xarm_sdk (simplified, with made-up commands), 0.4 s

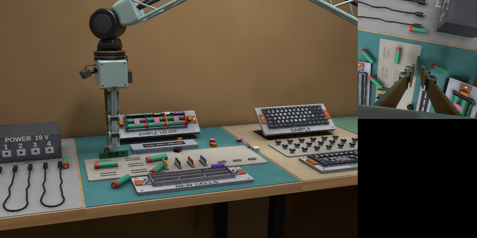R 927 -475 63, 0 0 -100, 4 -100 0, 19. Base. Camera 1064 738 421, -26 -93 -24, -96 27 0
arm.set_servo_cartesian([926.8, -475.4, 62.8, -179.9, 0.0, 2.1])
arm.set_gripper_position(91)
base.move(0.0, 0.0, 0.0)

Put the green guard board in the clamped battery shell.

arm.set_servo_cartesian([926.9, -475.4, 56.4, -180.0, -0.1, 2.1])
arm.set_gripper_position(76)
base.move(0.2, 0.0, 0.0)
